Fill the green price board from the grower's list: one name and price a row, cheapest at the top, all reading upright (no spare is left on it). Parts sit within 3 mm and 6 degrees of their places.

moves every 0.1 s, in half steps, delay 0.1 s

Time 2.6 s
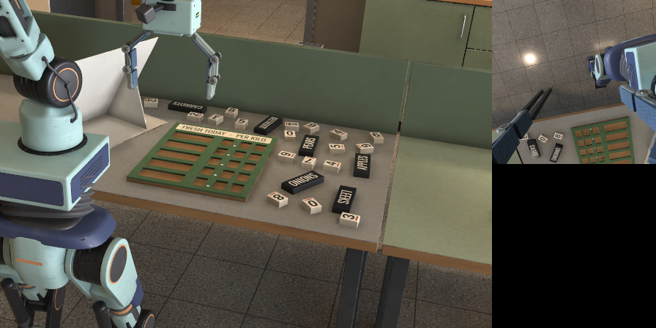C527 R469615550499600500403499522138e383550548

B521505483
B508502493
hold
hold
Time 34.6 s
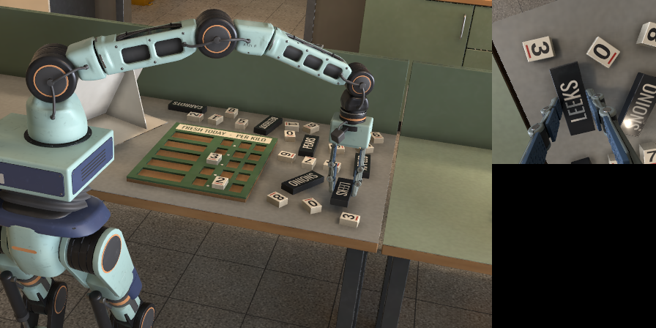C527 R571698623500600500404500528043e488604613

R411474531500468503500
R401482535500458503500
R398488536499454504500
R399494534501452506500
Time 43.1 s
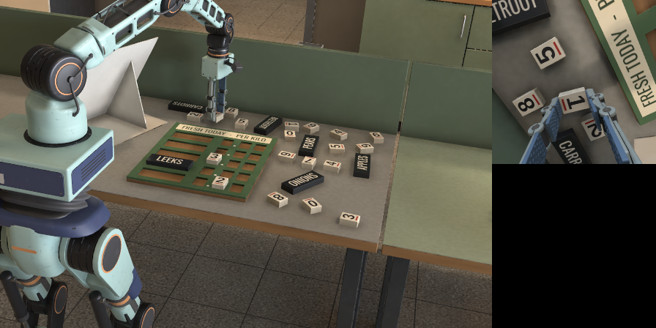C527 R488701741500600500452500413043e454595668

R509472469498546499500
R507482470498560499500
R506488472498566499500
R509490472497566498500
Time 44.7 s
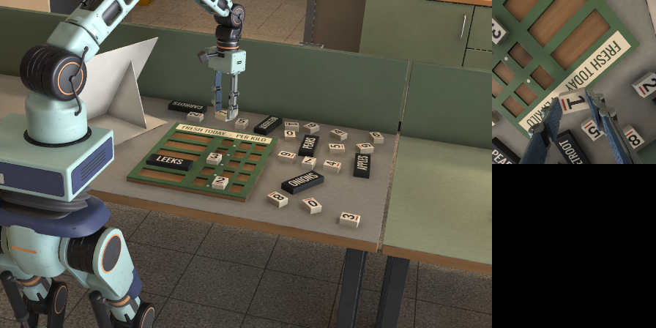C527 R495690714498600492431505572043e445577663

R507498468496566502500
R505500466496566502500
R505502466499566502500
R507504465499566502500
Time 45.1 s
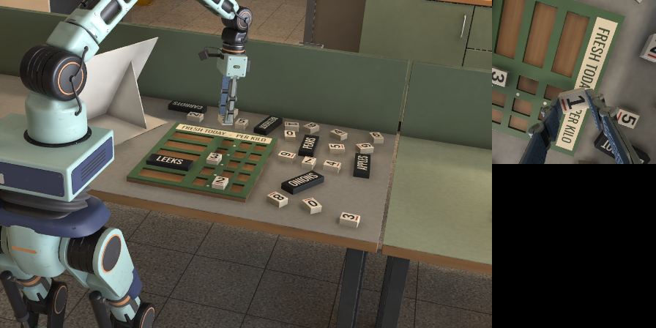C527 R496690707493599491475507597043e445576662

R509510459498562503500
R509518459498552503500
R507526470499530502500
R502528484500510500500
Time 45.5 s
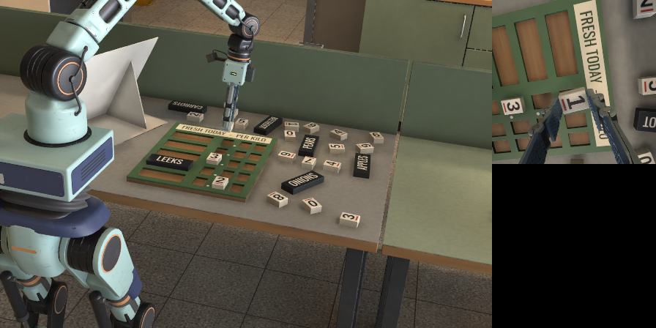C527 R498692699488599495521508598043e446575660

R501520496
hold
hold
hold
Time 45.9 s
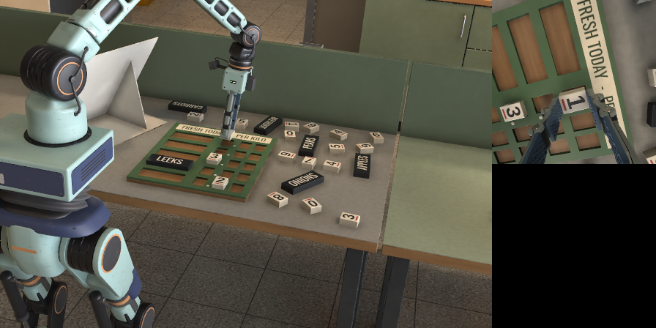C527 R498696696487599495525508596043e447576661

R498510499
R498520499497498500500
R500520500
R502514501
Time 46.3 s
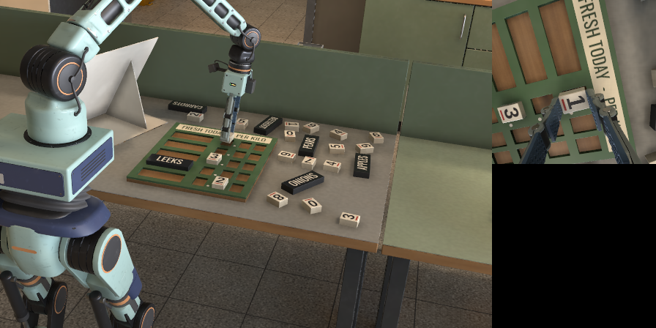C527 R498699696487599494524509597043e448577661

R502508501501500498500
R503504502504500495500
R499504502505500486500
R494506498507500480500
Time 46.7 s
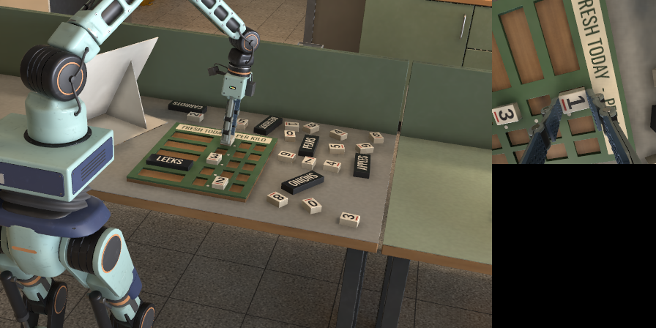C527 R498701697490599495524507597043e448578662

R495506496506500485500
R497506498503500492500
hold
hold
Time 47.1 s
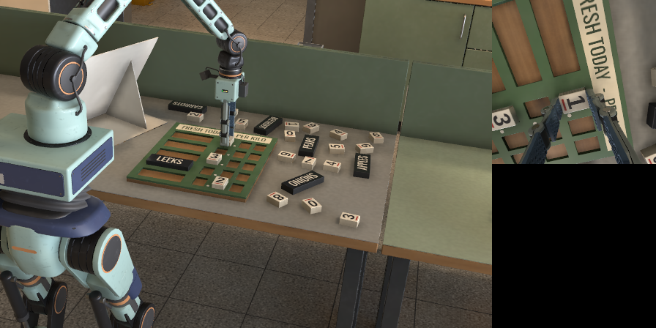C527 R498702696500600499525501597043e443573661

hold
hold
R500500500500500500510
R500500500500500500506
hold
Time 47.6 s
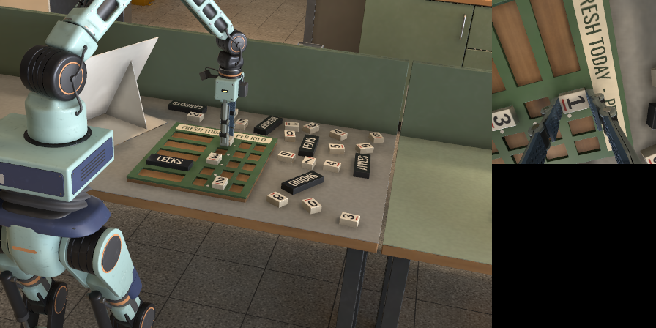C527 R497702696500600499525501597046e443573661

hold
R500492500
R500478500
R506462505500496500509
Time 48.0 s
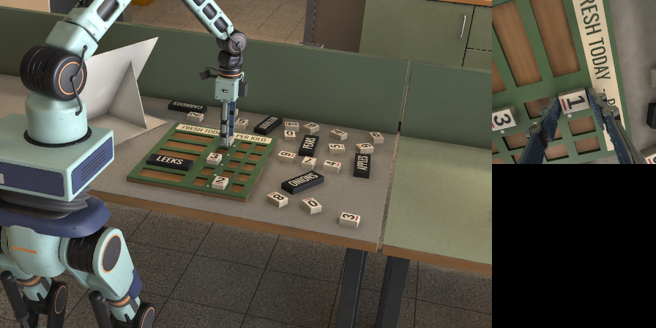C527 R498701696500600499525501597049e443573661

R518450516498488499500
R530450530498474496500
R538460539499456494500
R542472544500444493500
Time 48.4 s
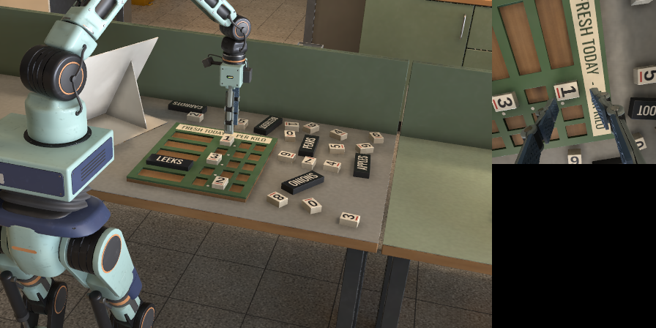C527 R500693699501600499518501598058e442571660

R544480551502440491500
R542490557503440492500
R541500556503442492500
R544506558504440491500
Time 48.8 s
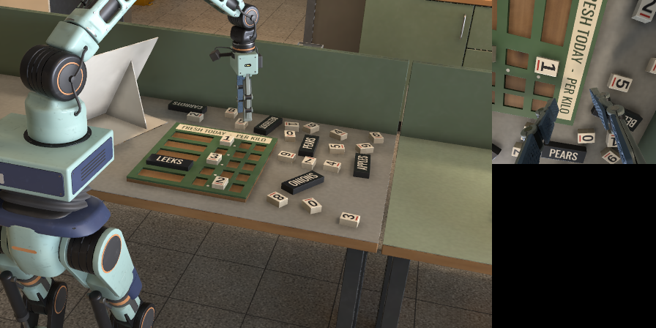C527 R510687711507600501471501596058e447575660

R544510558506440492500
R544514558508440493500
R545516557508440493500
R545520554506446495500
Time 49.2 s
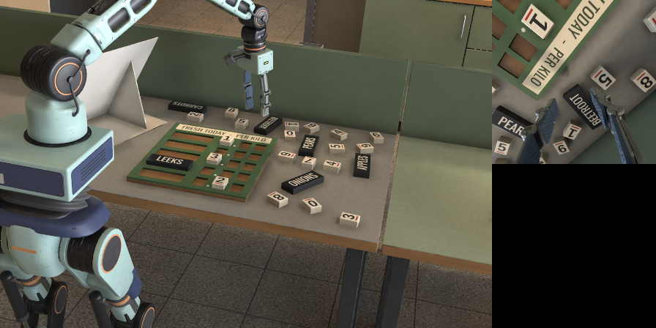C527 R520689723509599508431500573058e455586662

R541528549505458496500
R529534537505474496500
R514534521504490498500
R506522509
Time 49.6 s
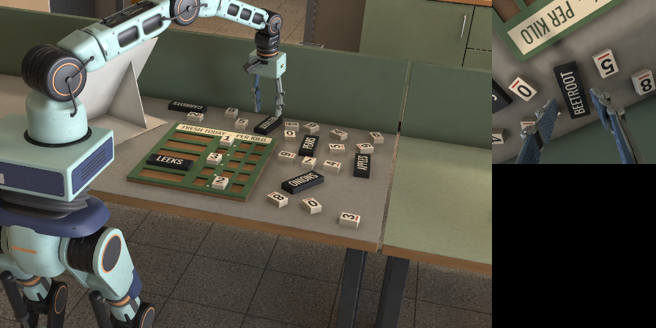C527 R528695734508599514412500547058e463603664

R502510501
R500502500
hold
hold
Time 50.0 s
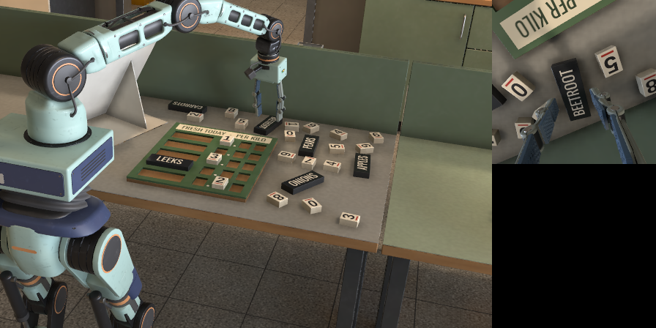C527 R529698735508598515411500546058e463606664

R501512498
R501522498
R501528498
R502526501
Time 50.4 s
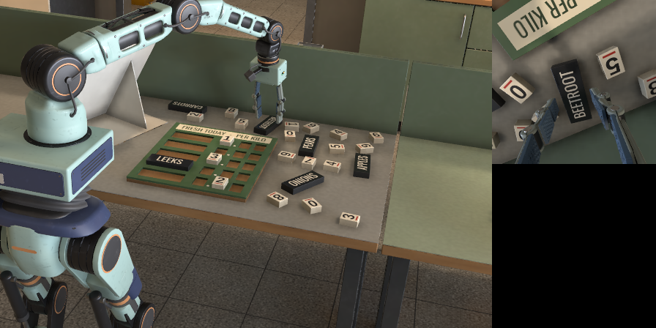C527 R529700734508598515411500546058e464607664

R502518501
R500510500500500500460
R500504500500500500460
R500502500500500500460
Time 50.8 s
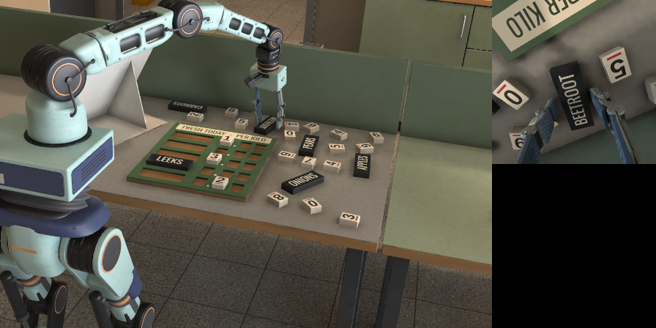C527 R529704735508598515411500546058e464610665

R500500500500500500460
R500498500500500500490
R500498500500500500490
R500496500500500500490
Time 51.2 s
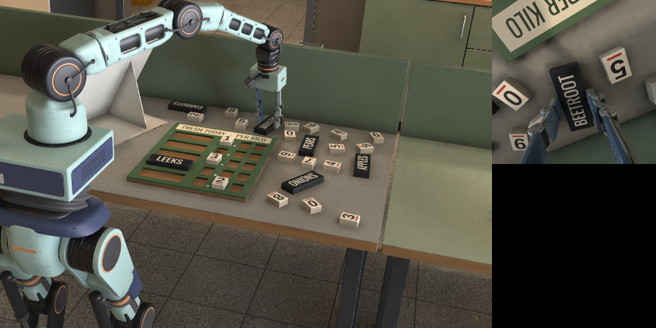C527 R529705734508598515411500546043e464610665

R500484500
R497468498
R484458488500496500500
R468454476500490500500
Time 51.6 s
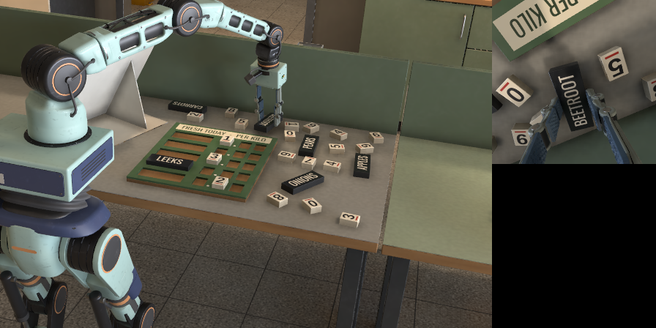C527 R529701734508598515411500546043e464607664

R451456463500470503500
R438464456499452504500
R435474450498442503500
R433480449498438503500
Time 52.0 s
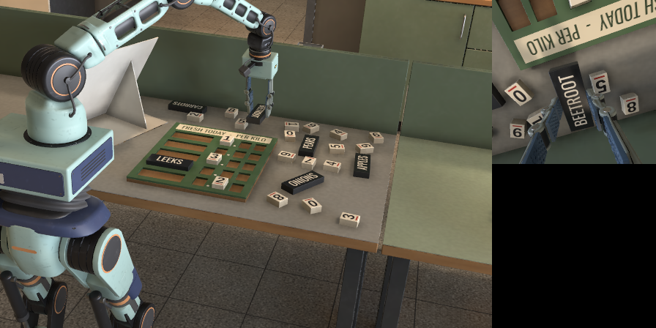C527 R519692727504598518403499526043e461587657

R433484449496438505500
R433486449496438505500
R434490448496436505500
R437492447498436503500
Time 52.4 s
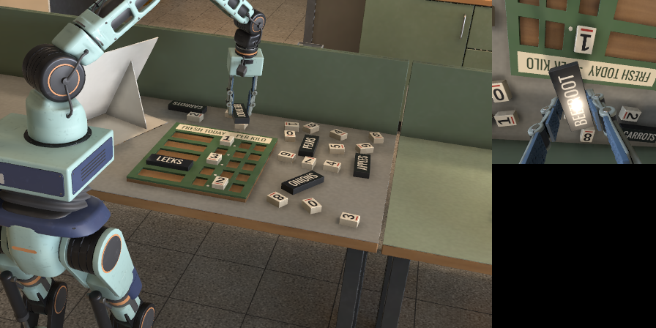C527 R504688716494599516402498479043e460575647

R437496447498436503500
R437500447496438502500
R437504447496436502500
R437504450496438502500
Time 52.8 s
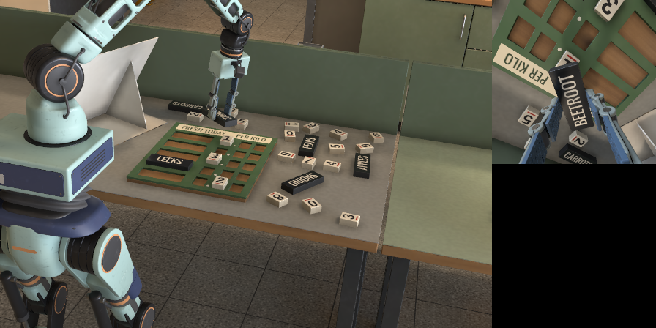C527 R490687704487599509423496436043e458568639

R439506451496440502500e497484478
R438512453496440502500
R443520457496454502500
R449526464497470500500
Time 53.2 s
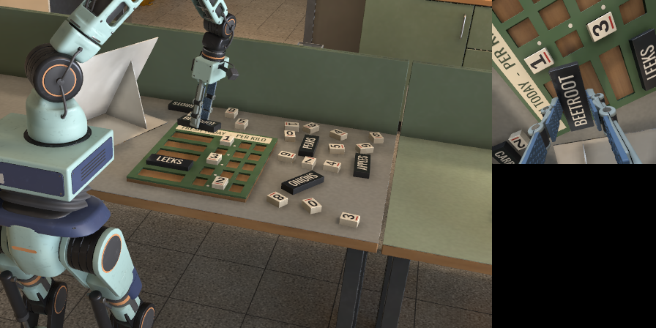C527 R477689693484599500461493408043e457563634

R468528479497486500500
R487528490499496502500
R497518498
R500506500500500500500
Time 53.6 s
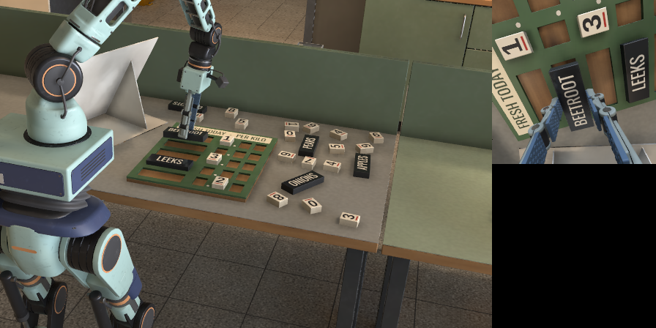C527 R469695688484599496475492404043e457563634

hold
hold
R501512498
R503522500499500502500
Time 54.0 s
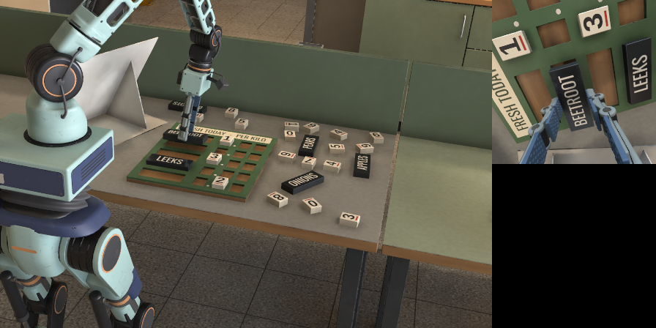C527 R469696688484599496475492404043e457564635

R502522501
R502514501
R499508502
R498504503503500500500
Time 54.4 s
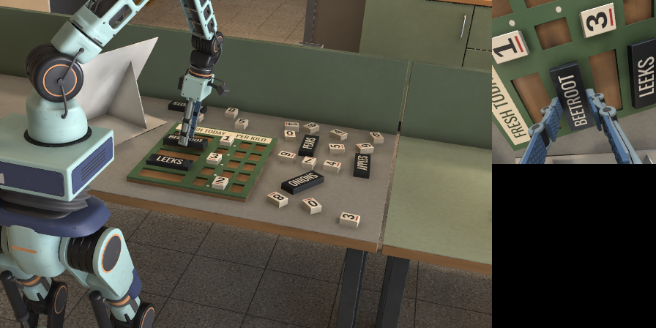C527 R469700688483598495475491404043e459567636

R497504500510500500500
R500506497514500501500
R502506497512500501500
R501506498
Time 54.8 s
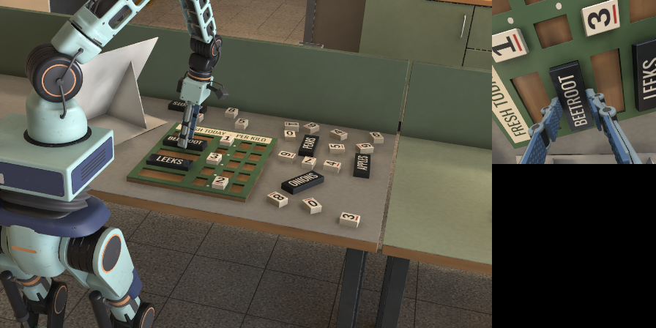C527 R469701688483599501475497403043e460566634

R500504500
hold
hold
R500502500500500500510
R500502500500500500506
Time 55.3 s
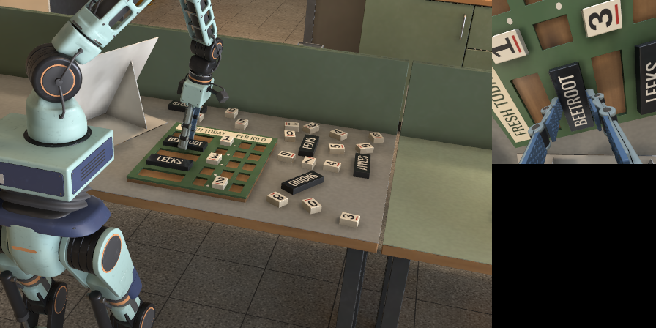C527 R469702687482598504475499403043e461566632

hold
hold
R500492500
R500476500
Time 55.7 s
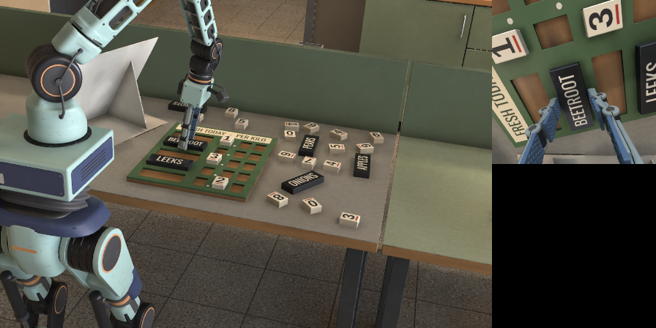C527 R469702688483598504475499403049e461566632

R499464512500500500509
R496460535
R495464564
R494472588503502500500
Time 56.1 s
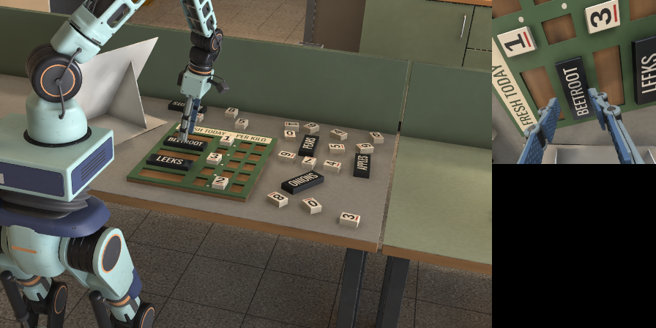C527 R469695691483598504475499403056e458563632

R493484602503504500500
R496492608503504500500
R499500610504504498500
R501502608506504499500
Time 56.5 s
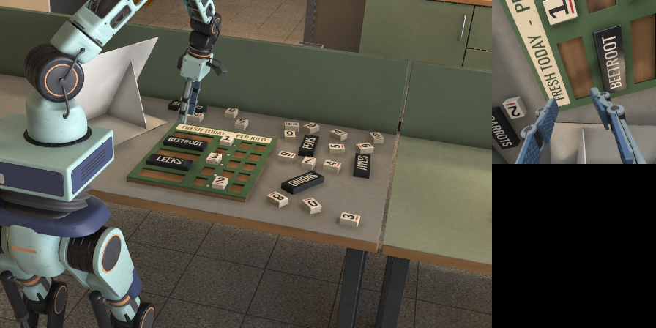C527 R468691709483598505473500404058e457569643

R499502607506504499500
R498502609507504498500
R493502608
R492504607505504496500
